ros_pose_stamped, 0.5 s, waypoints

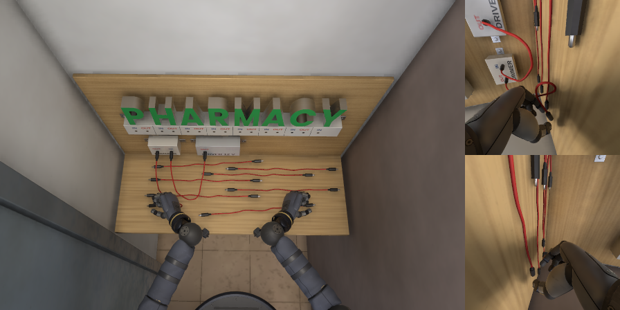R 533 -237 28, 12 -81 -57, 99 11 6, 17, tips 15 24 125, 16 69 125, 6 44 74, -10 40 66, -21 39 59. L 518 297 26, 8 82 -57, -100 5 -6, 11, tips 15 -29 124, 15 -66 125, 6 -44 74, -10 -40 66, -22 -39 60. Base. Camera 190 21 1287, 39 1 -92, 2 -100 0
right_pose: {position: {x: 0.5327, y: -0.2375, z: 0.0278}, orientation: {x: 0.603, y: 0.651, z: -0.288, w: 0.361}}
right_gripper: {position: 0.0172}
right_thumb: {thumb_x: 0.0146, thumb_y: 0.0241, thumb_z: 0.1245}
right_index: {index_x: 0.0156, index_y: 0.0693, index_z: 0.1254}
right_middle: {middle_x: 0.0060, middle_y: 0.0435, middle_z: 0.0744}
right_ring: {ring_x: -0.0096, ring_y: 0.0401, ring_z: 0.0659}
right_little: {little_x: -0.0211, little_y: 0.0395, little_z: 0.0592}
left_pose: {position: {x: 0.5184, y: 0.2968, z: 0.0258}, orientation: {x: -0.619, y: 0.635, z: 0.298, w: 0.353}}
left_gripper: {position: 0.0112}
left_thumb: {thumb_x: 0.0149, thumb_y: -0.0287, thumb_z: 0.1241}
left_index: {index_x: 0.0151, index_y: -0.0658, index_z: 0.1251}
left_middle: {middle_x: 0.0058, middle_y: -0.0440, middle_z: 0.0745}
left_ring: {ring_x: -0.0100, ring_y: -0.0399, ring_z: 0.0660}
left_little: {little_x: -0.0217, little_y: -0.0385, little_z: 0.0598}
base: {forward: 0.0000, left: 0.0000, turn_left: 0.000}

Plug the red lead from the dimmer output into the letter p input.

right_pose: {position: {x: 0.5328, y: -0.2375, z: 0.0277}, orientation: {x: 0.603, y: 0.651, z: -0.288, w: 0.361}}
right_thumb: {thumb_x: 0.0146, thumb_y: 0.0243, thumb_z: 0.1245}
right_index: {index_x: 0.0154, index_y: 0.0702, index_z: 0.1256}
right_middle: {middle_x: 0.0059, middle_y: 0.0435, middle_z: 0.0744}
right_ring: {ring_x: -0.0096, ring_y: 0.0402, ring_z: 0.0652}
right_little: {little_x: -0.0209, little_y: 0.0395, little_z: 0.0592}
left_pose: {position: {x: 0.5220, y: 0.2991, z: 0.0167}, orientation: {x: -0.661, y: 0.672, z: 0.225, w: 0.248}}
left_gripper: {position: 0.0113}
left_thumb: {thumb_x: 0.0148, thumb_y: -0.0290, thumb_z: 0.1246}
left_index: {index_x: 0.0147, index_y: -0.0662, index_z: 0.1248}
left_middle: {middle_x: 0.0057, middle_y: -0.0439, middle_z: 0.0745}
left_ring: {ring_x: -0.0101, ring_y: -0.0398, ring_z: 0.0662}
left_little: {little_x: -0.0214, little_y: -0.0386, little_z: 0.0598}
